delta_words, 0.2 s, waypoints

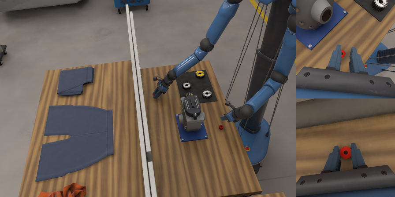R -61 1563 1544, -60 80 -8, -14 0 99, 29. L 387 1458 1212, -38 78 50, 80 0 61, 24. Base. Camera 1582, -5 72 69, 100 7 0

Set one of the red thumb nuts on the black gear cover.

R right 1 down 1 away 1 tipaway 0 close 29 L right 0 B500500500
